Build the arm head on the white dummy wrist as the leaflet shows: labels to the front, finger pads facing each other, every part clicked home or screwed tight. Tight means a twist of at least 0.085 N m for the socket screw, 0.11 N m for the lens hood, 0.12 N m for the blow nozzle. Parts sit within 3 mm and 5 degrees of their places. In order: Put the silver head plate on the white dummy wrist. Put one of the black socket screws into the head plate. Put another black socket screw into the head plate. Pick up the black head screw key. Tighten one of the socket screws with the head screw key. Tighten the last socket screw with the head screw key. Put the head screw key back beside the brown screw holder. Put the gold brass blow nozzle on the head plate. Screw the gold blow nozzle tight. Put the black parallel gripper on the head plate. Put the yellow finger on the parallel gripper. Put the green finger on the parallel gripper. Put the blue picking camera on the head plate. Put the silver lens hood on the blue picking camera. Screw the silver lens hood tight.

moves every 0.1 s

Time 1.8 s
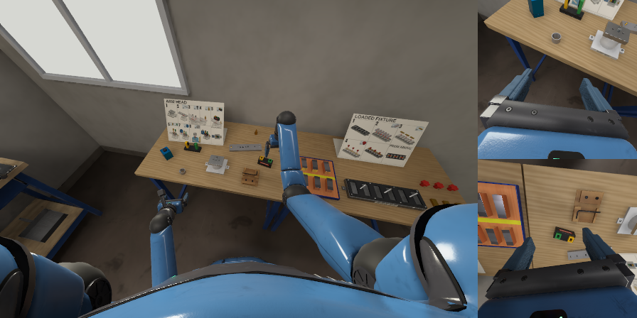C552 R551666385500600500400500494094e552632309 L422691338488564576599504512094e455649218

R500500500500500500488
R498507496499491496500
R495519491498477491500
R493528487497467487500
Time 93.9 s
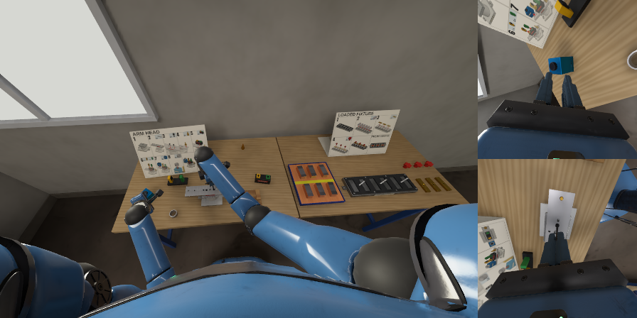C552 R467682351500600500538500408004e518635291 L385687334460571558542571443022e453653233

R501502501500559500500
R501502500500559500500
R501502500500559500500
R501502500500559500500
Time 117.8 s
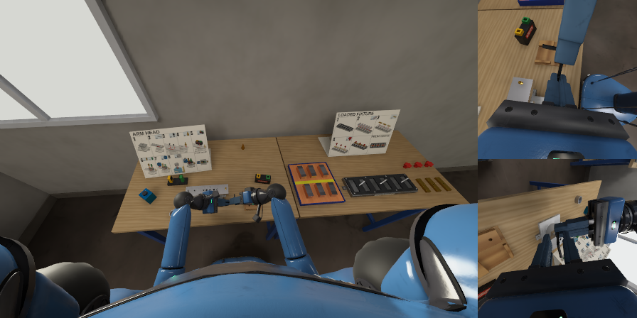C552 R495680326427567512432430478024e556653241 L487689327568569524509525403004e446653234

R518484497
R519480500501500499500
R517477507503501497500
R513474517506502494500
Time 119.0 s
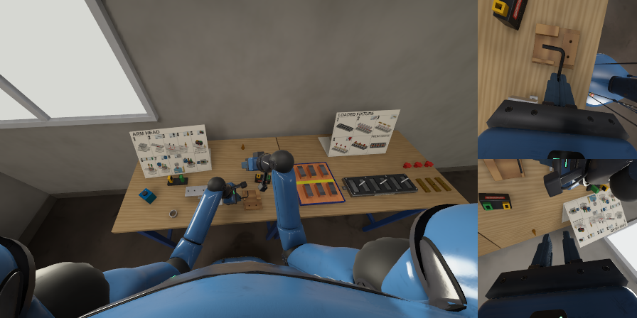C552 R509644354457576548410467471024e549651269 L501700337538591514506512401004e452652257

R506466534513505488500 L528521520491498522500
R506469530512505489500 L526522519492497521500
R505475525509504491500 L522523516494498517500
R503483516506503494500 L515522509496499511500
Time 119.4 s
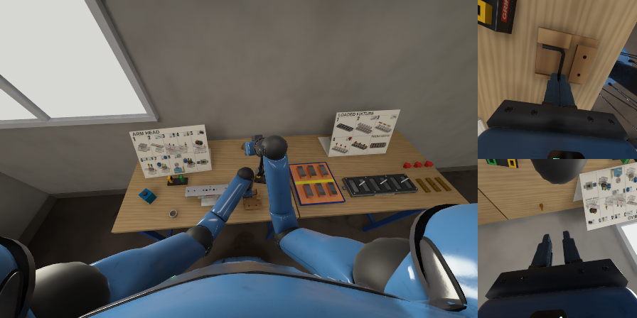C552 R512630368474572564404488475024e543647281 L513710346507600502508502400004e469643279

R502492506 L506518503498499505500
R500498500 L500513499500500501500
L499508498
L499504499
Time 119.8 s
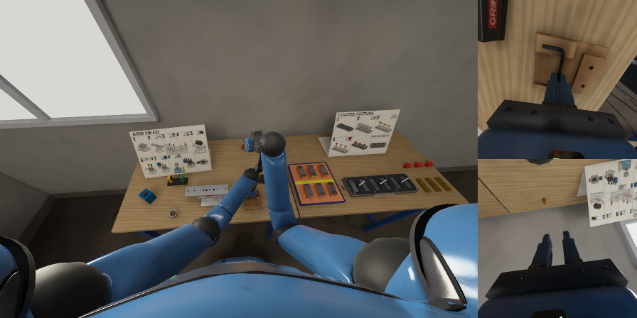C552 R513627371478571567403493476024e542647282 L515718347499600500508500400004e473640283

L500502500
hold
hold
L500500500
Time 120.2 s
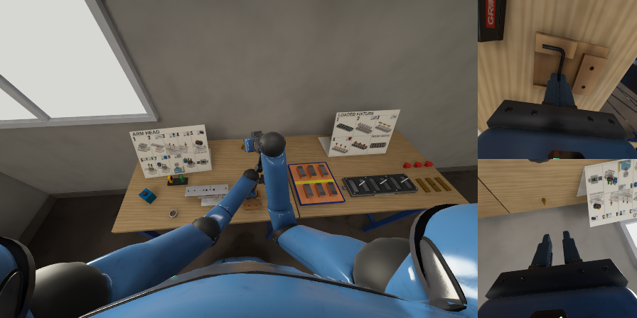C552 R513627371478571567403493476024e542647282 L516718348499600500508500400004e473640283

hold
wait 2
L500500500500500500511
hold
hold
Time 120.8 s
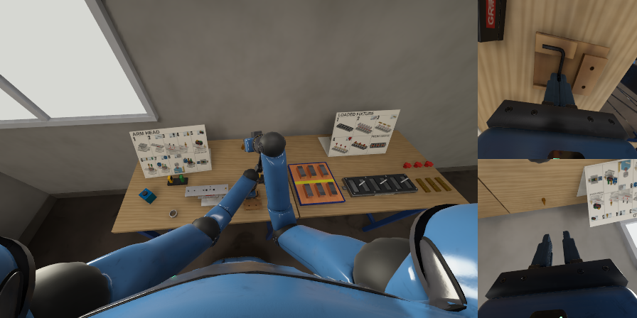C552 R513627371478571567403493476024e542647282 L515718348500600500508500400011e473640283

hold
R501502501500499498526 L500498500
R506513506497492490500 L500492500
R511526511493485482500 L499484500500501500500
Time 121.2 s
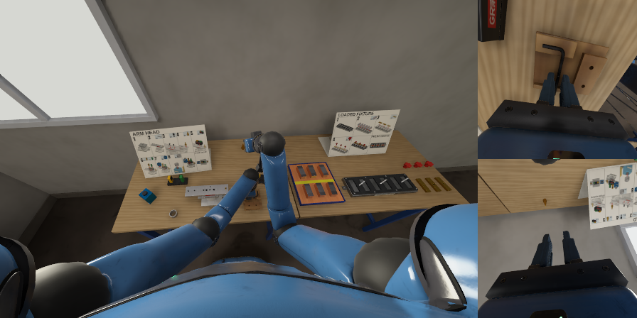C552 R514630372479573565404499471027e543646283 L515717348499600500508500400015e473640283

R515535516490479477500 L494475502502506499500
R517540518489475475500 L487468504504512499500
R518541518487473476500 L477464506506520498500
R518541517486471479500 L469462508509527498500
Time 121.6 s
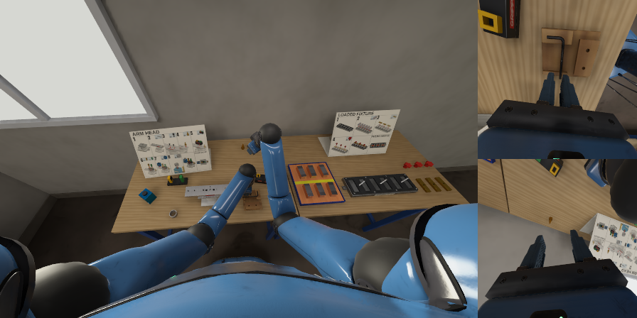C552 R521647379489589545425522438050e543643291 L510704349502600506490506401015e467644277

R518540517485470482500 L466461509511530500500
R518540517484469484500 L466460510512530501500
R518539517484468487500 L466460510512530503500
R517537517484469490500 L465461510513530505500
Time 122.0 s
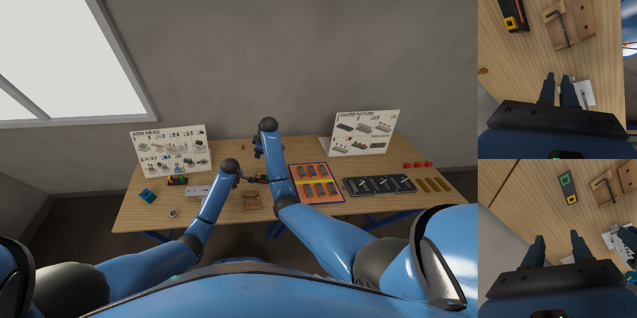C552 R529665387496598518467516407050e544636303 L496686354508597521448522417015e459648271

R514532514486473493500 L466461511513529507500
R511524511489479496500 L466460510513528509500
R506512506494488498500 L465459510514528511500
R502503502 L464460509514528513500
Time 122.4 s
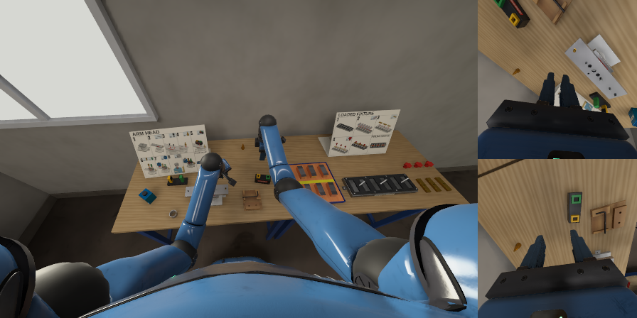C552 R534676392500600500499500400050e545627313 L480669358509592537416527453015e454650267

L463461508514527515500
L462462506514527517500
L459465504514527520500
R500499500500500500500 L456469502514527523500
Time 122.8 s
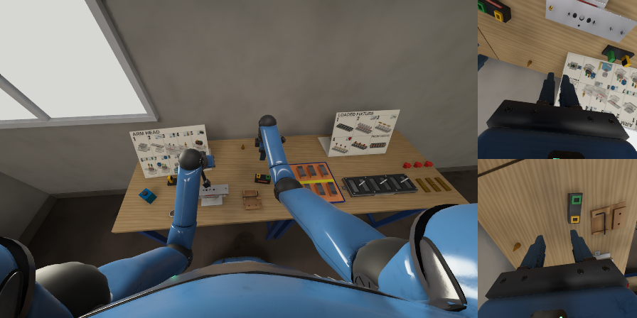C552 R534676392500600500499500400050e545627313 L464652361506584553401509496015e450650267

L454473498512528527500
L452477494509529531500
L450482490505530535500
L449487486500531538500
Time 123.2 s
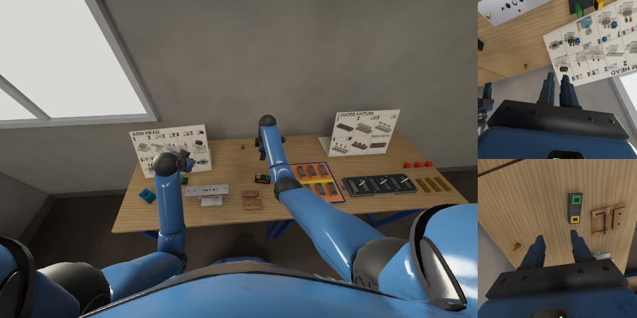C552 R534676392500600500499500400050e545627313 L442642359496576564414464537015e446651262

L450491483497531539500
R500500500 L450496481495530538500
L450500479493528537500
L450503478491527536500
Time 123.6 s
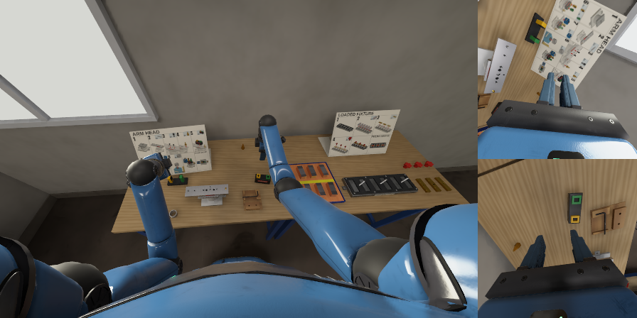C552 R534676392500600500499500400050e545627313 L420640351482574565470433568015e443652257

L450504476489526536500
L451504476488526535500
L452505476487525534500
L453505477486524533500
